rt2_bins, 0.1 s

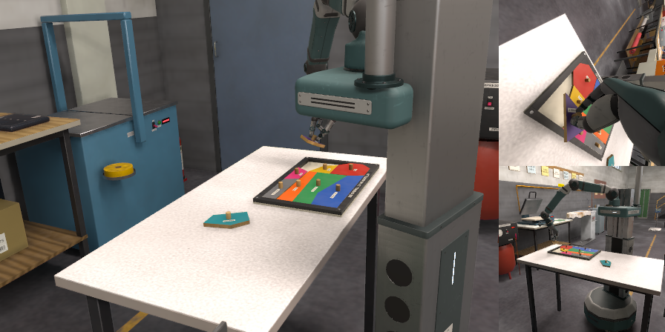R 477 -299 914, 26 44 -86, -93 -13 -35, 2, tips 15 34 125, 16 58 126, 6 44 67. Base. Camera -569 985 1369, 70 -64 -32, -69 -72 -5

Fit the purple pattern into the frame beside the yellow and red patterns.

0 121 124 125 125 142 109 254 128 128 128 128 128 127 128 128 127 128 128 128
